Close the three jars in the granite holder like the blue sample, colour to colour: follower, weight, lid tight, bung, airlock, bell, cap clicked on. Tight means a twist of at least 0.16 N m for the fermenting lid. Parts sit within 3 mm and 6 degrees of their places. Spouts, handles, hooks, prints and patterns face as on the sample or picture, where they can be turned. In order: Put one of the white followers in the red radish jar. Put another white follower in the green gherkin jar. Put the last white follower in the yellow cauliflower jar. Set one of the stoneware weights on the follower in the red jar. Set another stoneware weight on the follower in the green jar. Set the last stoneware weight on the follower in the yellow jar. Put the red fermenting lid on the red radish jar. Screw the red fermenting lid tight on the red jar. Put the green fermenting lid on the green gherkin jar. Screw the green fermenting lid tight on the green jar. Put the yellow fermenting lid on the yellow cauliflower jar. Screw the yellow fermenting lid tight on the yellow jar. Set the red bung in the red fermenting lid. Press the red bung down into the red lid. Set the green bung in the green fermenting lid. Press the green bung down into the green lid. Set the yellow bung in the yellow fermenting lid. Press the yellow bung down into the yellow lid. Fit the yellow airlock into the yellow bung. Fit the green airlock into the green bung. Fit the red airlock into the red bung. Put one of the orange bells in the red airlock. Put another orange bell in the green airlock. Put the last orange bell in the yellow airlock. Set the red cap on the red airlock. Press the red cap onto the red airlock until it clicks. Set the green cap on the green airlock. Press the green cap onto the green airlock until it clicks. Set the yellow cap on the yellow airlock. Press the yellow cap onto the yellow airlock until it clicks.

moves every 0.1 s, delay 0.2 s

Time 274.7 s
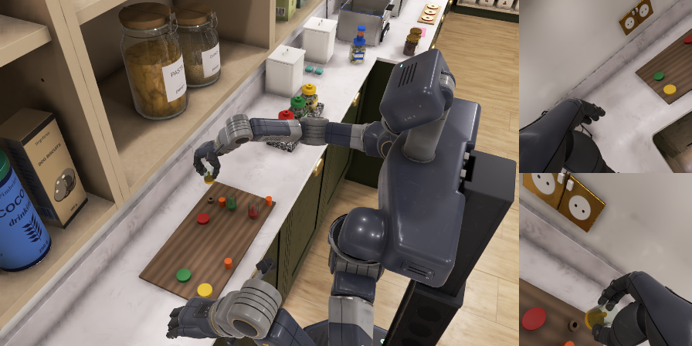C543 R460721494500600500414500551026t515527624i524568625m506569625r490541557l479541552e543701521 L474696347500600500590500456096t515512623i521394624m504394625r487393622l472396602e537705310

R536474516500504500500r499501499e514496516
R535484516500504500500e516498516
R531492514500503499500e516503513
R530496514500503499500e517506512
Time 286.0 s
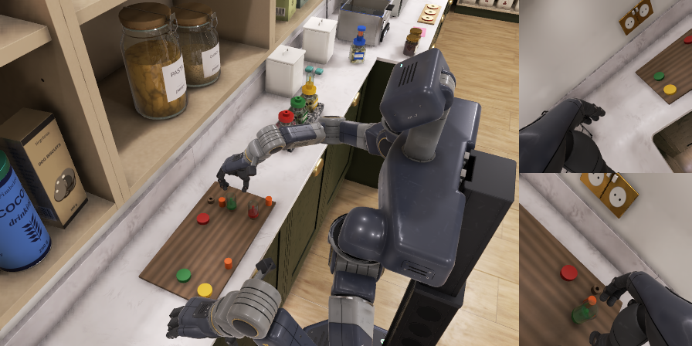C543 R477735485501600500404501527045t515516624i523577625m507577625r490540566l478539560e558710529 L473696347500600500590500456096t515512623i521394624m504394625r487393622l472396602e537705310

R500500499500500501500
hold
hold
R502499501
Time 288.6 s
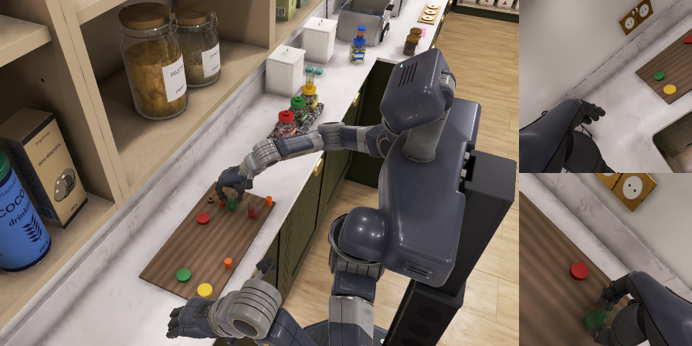C543 R476746485500600500404500527029t515523625i524567626m507567626r490540566l478539560e560714527 L474696347500600500590500456096t515512623i521394624m504394625r487393622l472396602e537705310

Rt501516496m500494498r500500497l501500497
Ri499492498r500500497l501500497
R501500500r500500497
R501500499r500500497l500500498
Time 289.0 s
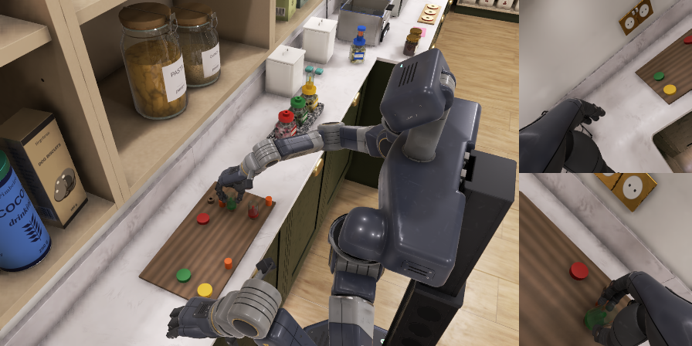C543 R476746484500600500404500527026t515526624i524568626m506568625r490540563l479539557e560714527 L474696347500600500590500456096t515512623i521394624m504394625r487393622l472396602e537705310

Rr500500497l500500498
hold
Rr500501497l500501498
hold
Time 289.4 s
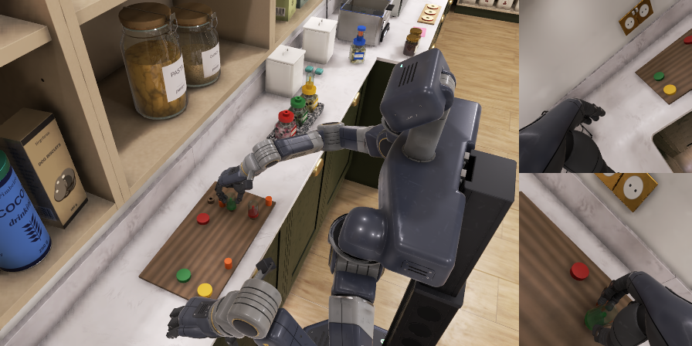C543 R476746484500600500404500527026t515526624i524568626m507568625r490540559l479540554e560714527 L474696347500600500590500456096t515512623i521394624m504394625r487393622l472396602e537705310

R501496501
R501490501r500501499l500501499
R504482502
R508473506500501500500
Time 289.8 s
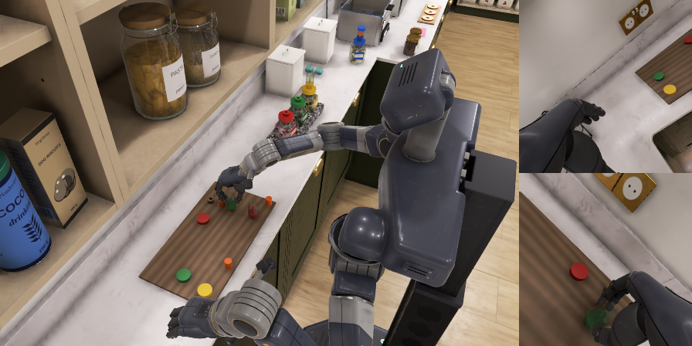C543 R476744484500600500404500527026t515526624i524568626m507568625r490541557l478541552e559714527 L474696347500600500590500456096t515512623i521394624m504394625r487393622l472396602e537705310

R517472515500502500500r499501499l500501499e507488512
R529480526500504500500e523495517
R537487533500505500500e534502517
R539490535500505500500e539505515
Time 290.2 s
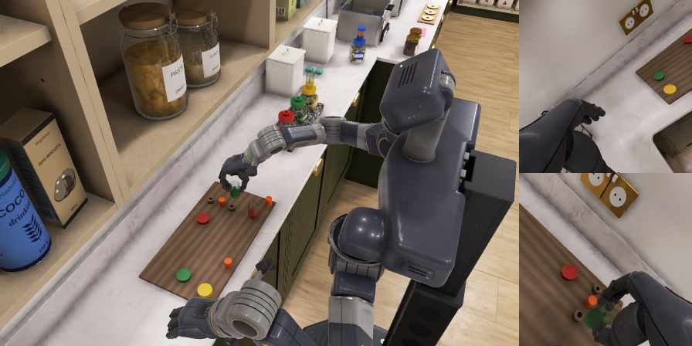C543 R485733493500600500405500531026t515526624i524568626m507568625r490542556l478542551e564710532 L473696347500600500590500456096t515512623i521394624m504394625r487393622l472396602e537705310

R538491535500505500500e540504512
R538491534500505499500e541504510
R538491534500505499500e541503507
R537490535500505500500e542503504
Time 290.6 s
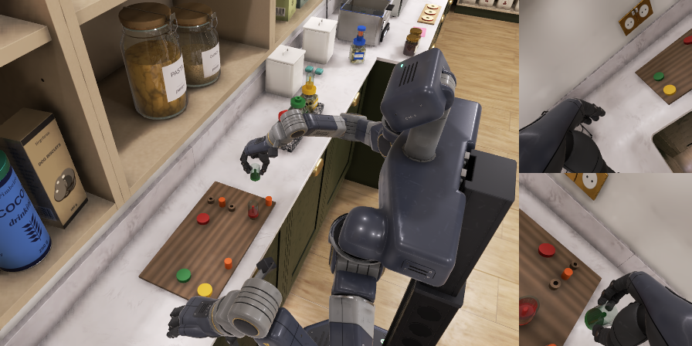C543 R500729506500600500407500537026t515526624i524568626m507568625r490542556l478542551e582712538 L474696347500600500590500456096t515512623i521394624m504394625r487393622l472396602e537705310

R535490537500506500500e541502502
R533490539500506499500e538500500
R530490541500505499500e535499498
R528490543500505500500e532498496
